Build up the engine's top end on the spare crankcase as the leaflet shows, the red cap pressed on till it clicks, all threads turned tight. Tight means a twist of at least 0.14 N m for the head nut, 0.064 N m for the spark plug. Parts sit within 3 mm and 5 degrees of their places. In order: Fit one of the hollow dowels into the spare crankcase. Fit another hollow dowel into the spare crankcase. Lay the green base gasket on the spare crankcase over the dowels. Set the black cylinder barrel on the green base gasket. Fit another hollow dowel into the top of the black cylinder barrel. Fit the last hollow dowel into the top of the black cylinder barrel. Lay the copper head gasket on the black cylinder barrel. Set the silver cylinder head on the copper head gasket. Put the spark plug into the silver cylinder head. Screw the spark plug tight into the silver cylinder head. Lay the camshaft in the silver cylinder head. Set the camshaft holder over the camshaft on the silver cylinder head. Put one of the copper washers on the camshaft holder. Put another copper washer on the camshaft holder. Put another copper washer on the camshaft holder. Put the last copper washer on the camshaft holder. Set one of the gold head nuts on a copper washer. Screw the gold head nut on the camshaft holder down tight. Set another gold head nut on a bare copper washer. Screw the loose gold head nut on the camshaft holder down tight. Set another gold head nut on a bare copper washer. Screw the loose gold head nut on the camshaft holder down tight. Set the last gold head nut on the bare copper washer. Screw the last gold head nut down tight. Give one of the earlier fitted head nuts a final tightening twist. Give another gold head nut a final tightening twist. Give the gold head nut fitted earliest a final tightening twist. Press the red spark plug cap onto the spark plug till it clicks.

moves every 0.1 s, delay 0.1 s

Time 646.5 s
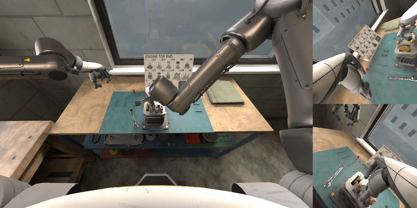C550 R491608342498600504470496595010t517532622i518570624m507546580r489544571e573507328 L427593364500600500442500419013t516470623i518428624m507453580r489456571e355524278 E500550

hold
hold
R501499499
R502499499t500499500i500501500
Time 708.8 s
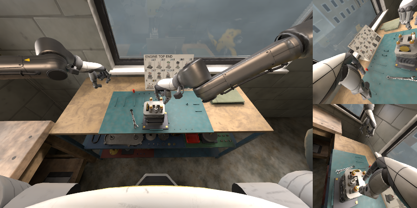C550 R506601342497600502422497562010t515532635i517569635m507547580r489544571e606511317 L427593364500600500442500419013t516470623i518428624m507453580r489456571e355524279 E500550

hold
hold
Rt500499500i500503501
Rt498490501i499513502
Rt496475502i499527502
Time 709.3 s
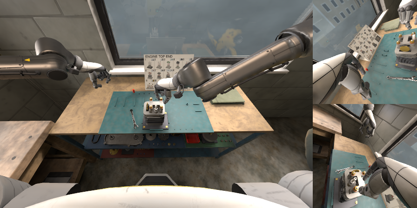C550 R506601343497600502422497562011t515531635i517571636m507547580r489544571e606510316 L427593364500600500442500419013t516470623i518428624m507453580r489456571e355524278 E500550

Rt495466500i500533500
Rt495468497i500530497
Rt497480496
hold
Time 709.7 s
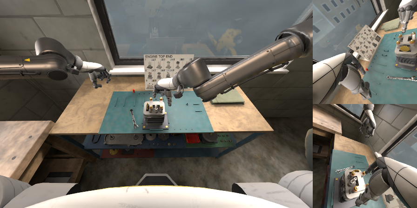C550 R506601343497600502422497562069t509493634i516610635m507547580r489544571e606510316 L427593364500600500442500419013t516470623i518428624m507453580r489456571e355524278 E500550

hold
hold
Rt501506501i500497501
Rt501510501i500493501
Rt502512501i500490501
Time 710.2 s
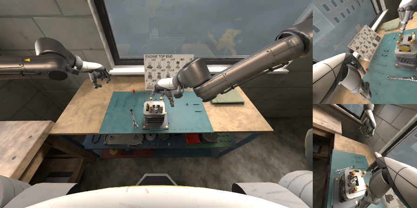C550 R506601343497600502422497562069t509493634i516610635m507547580r489544571e606510316 L427593364500600500442500419013t516470623i518428624m507453580r489456571e355524278 E500550

Rt502511500i500489500
Rt502510497i500490499
Rt502510494i500490496
Rt502510491i500490493
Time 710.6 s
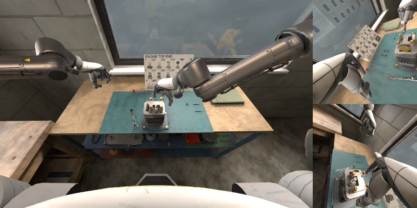C550 R506601343497600502422497562047t512508633i516596635m507547580r489544571e606510316 L427593364500600500442500419013t516470623i518428624m507453580r489456571e355524278 E500550

Rt502510491i500490490
Rt502510494i500490492
Rt502510497i501490495
Ri501490498
